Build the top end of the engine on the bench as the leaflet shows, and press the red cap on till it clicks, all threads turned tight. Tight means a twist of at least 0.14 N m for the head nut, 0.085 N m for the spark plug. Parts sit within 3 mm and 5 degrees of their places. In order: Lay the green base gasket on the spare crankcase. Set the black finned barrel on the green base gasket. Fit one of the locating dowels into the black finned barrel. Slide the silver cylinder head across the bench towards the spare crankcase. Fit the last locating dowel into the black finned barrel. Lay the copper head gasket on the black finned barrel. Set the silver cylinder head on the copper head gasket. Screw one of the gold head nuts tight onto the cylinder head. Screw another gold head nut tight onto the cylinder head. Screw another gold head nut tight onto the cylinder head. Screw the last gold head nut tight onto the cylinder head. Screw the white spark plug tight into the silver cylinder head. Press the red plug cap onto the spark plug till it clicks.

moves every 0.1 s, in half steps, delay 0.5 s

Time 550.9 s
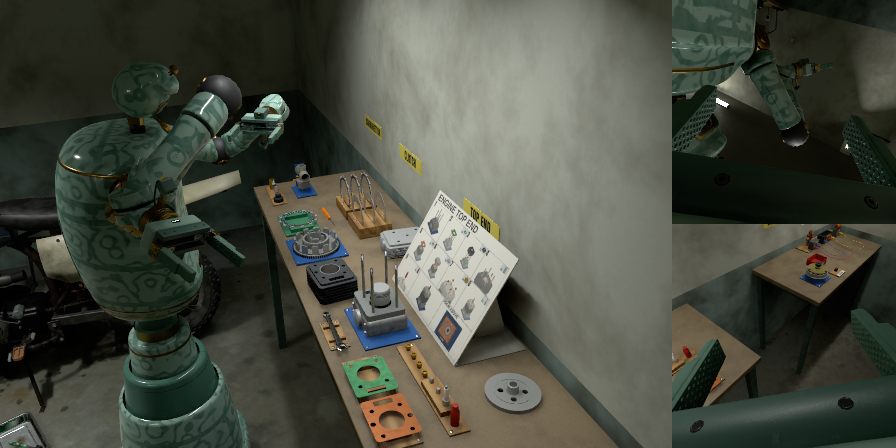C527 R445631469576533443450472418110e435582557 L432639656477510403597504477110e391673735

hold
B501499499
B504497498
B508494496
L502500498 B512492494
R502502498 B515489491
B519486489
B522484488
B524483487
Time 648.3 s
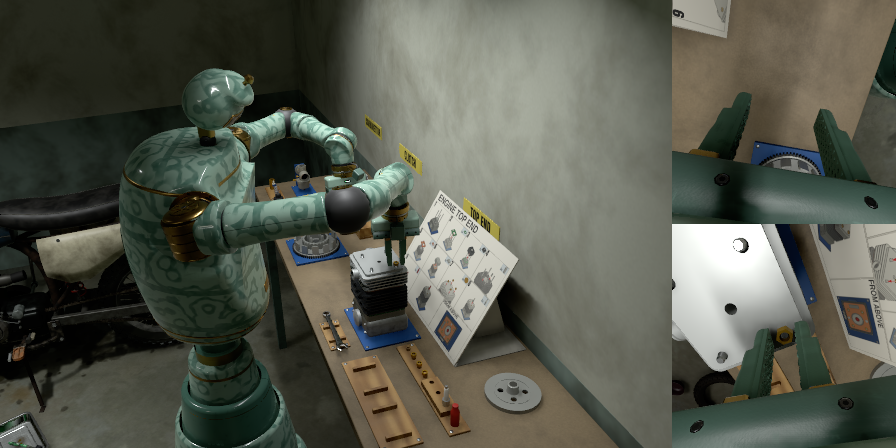C527 R525697579501600500598499520020e497627512 L498699645506598481404501474056e452645713

R500500500500392498500
R498498500500432498500
R498498500498476500500
hold
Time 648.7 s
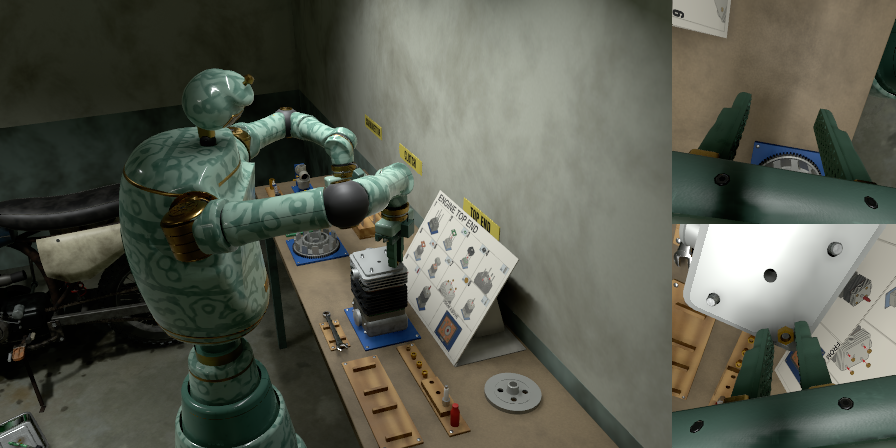C527 R525697579500600501535499594020e497624513 L498699645506598481404501474056e452645713

hold
hold
hold
R498500498
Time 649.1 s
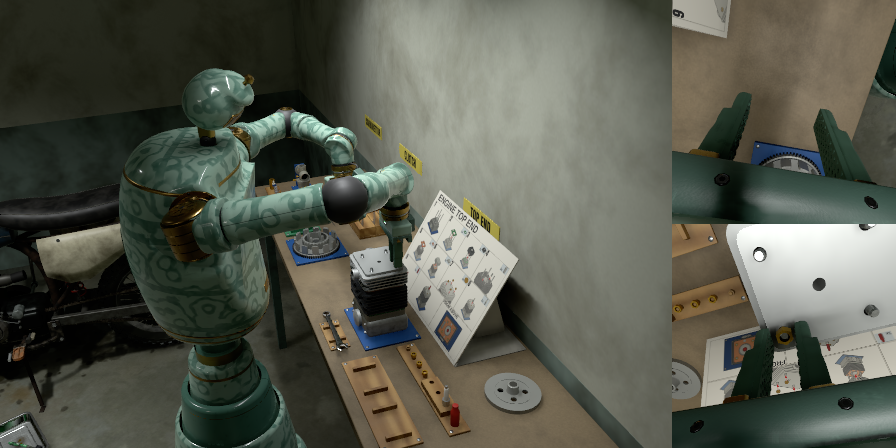C527 R525697579501600501474500596020e496623513 L498699645506598481404501474056e452645713

hold
hold
R500498498
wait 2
R498500500502550500480
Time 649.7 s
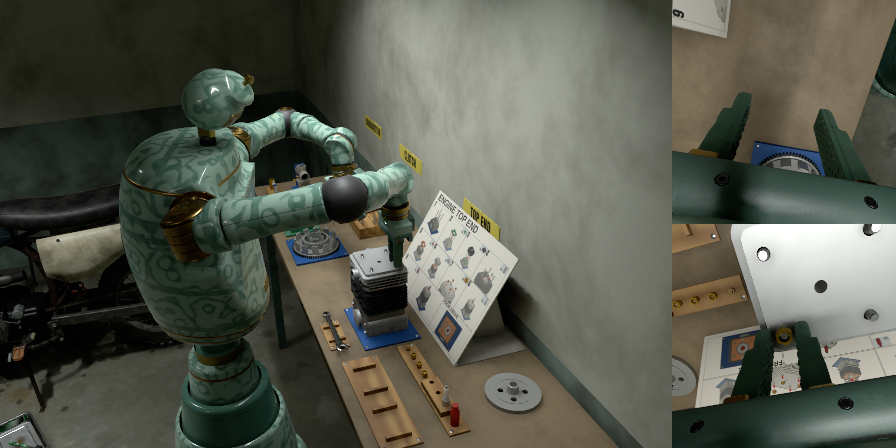C527 R525697579500600500472500596020e496623514 L498699645506598481404501474056e452645713

R498500500502600500487
R500500500500616500500
R499500496500618502500
R499500496500618500500
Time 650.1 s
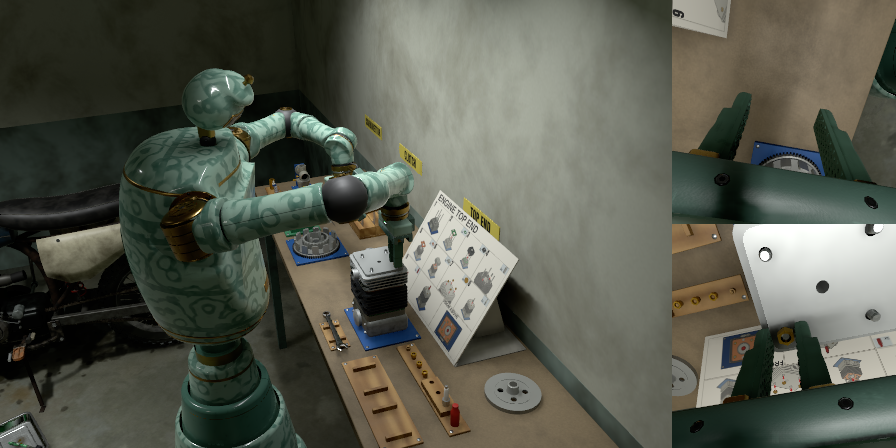C527 R525697578500600500472500596020e496623514 L498699645506598481404501474056e452645713

R499500496498618500495
R499500496500618502500
R499500494500618500500e503518495
R499500494498618500500
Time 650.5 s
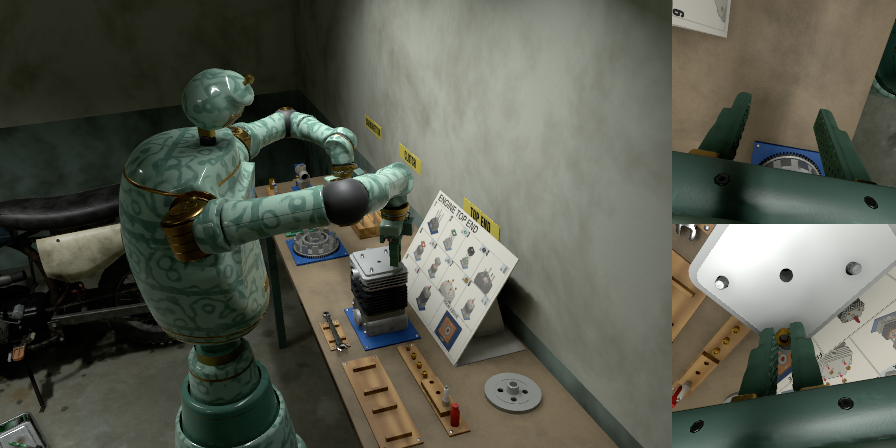C527 R525697579500600501541499591012e497624513 L498699645506598481404501473056e452645713

R497500495500620502500
R497500495500620502500
R497500495498618502500
R497500495498618502500
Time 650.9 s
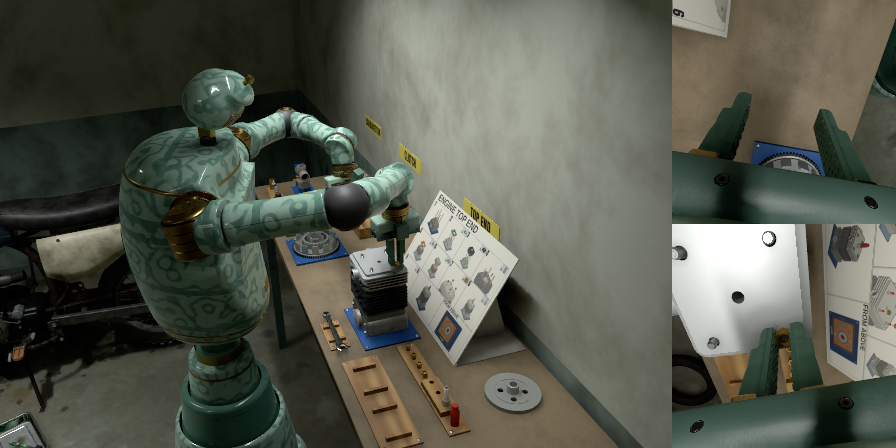C527 R525697579501600501597499525012e497626513 L498699645506598481404501473056e452645713

R495500495498618500500
R495500495498618502500
R495500495500618502500
R495500495500618502500
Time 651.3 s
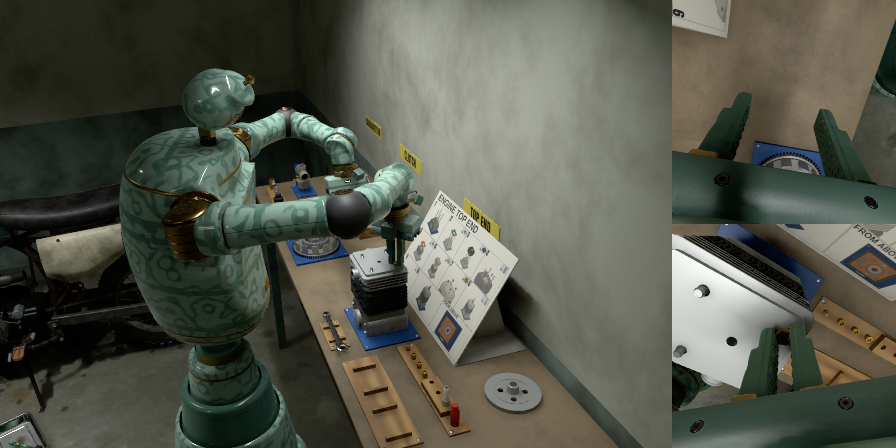C527 R525697579501600501580500440012e497630511 L498699645506598481404501474056e452645713

R495500495500618502500
R495500497498618502500e500528498
R495500497498618502500
R495500497500620502500
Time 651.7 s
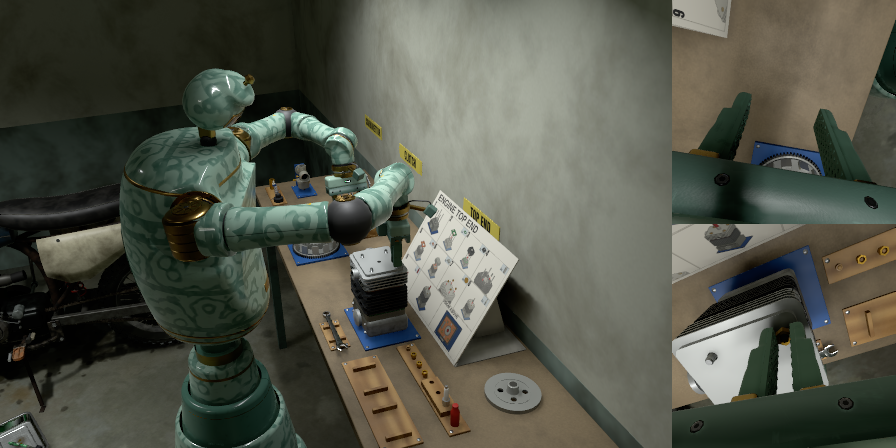C527 R525698579501600501503501400012e498633511 L498699645506598481404501474056e452645713

R495500497500618502500
R495500497500618502500
R497500496500602500512
R498500498500518500500
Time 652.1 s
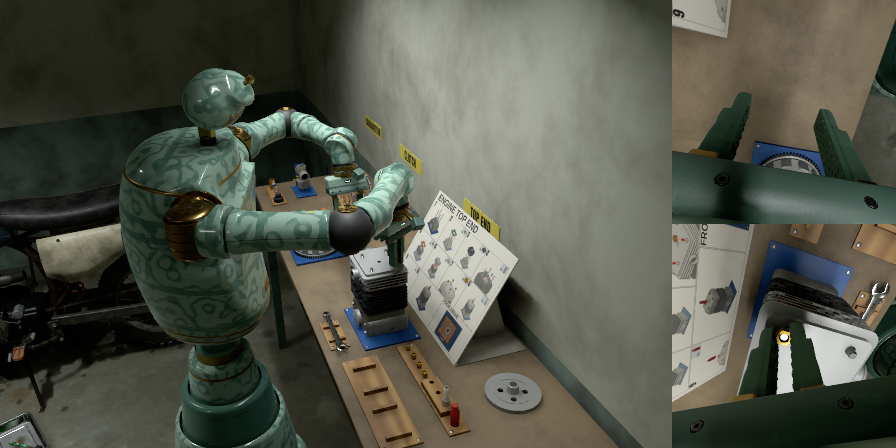C527 R525698579501600500424501436012e498638510 L498699645506598481404501474056e452645713

R498500498500430502500
R500500498500390500500
R500498500500382500500
R498498500500382500500
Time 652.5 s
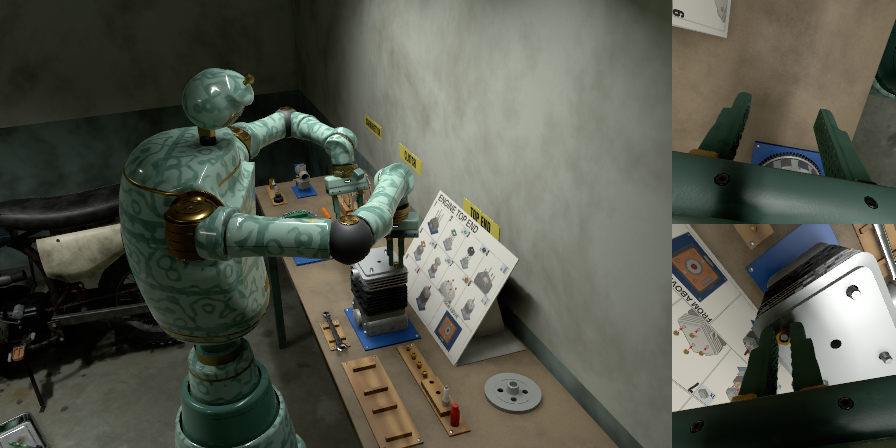C527 R525698579501600500404501526017e498644510 L498699645506598481404501474056e452645713

R498498500500382500500
R498498500500382500500
R500498500500382500500
R500498500500382498500
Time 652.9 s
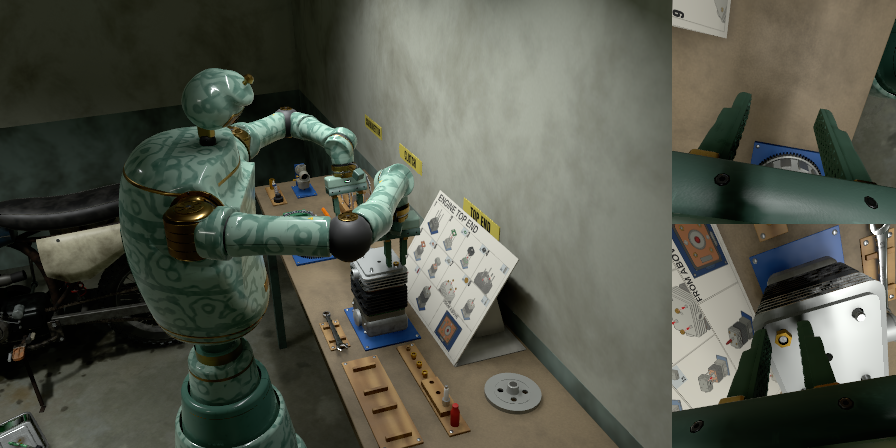C527 R525698578500600501405501470024e498641510 L498699645506598481404501474056e452645713

R498500500500382498500
R498500500500382500500
R500498500500382500500
R500498500500382500500
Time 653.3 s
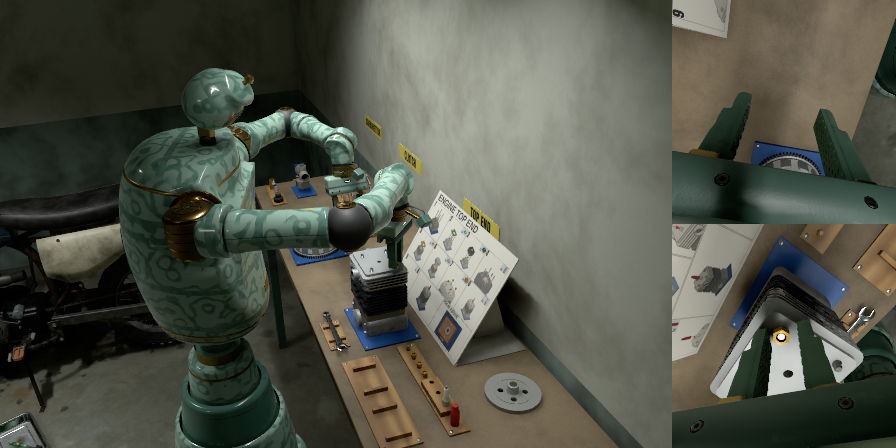C527 R525698578500600500465500406024e498636510 L498699645506598481404501474056e452645713

R498498500500384500500
R498498500500384500500
R500500498500382500496
R500498498500382500500
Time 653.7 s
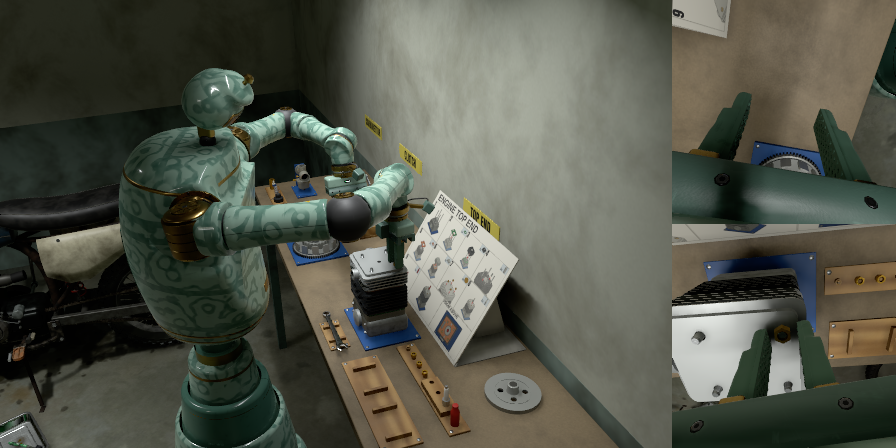C527 R525698578500600500561500421024e497630511 L498699645506598481404501474056e452645713

R498498500500382500500
R500498500500382500500
R500500500500382500500
R500500500500382500500
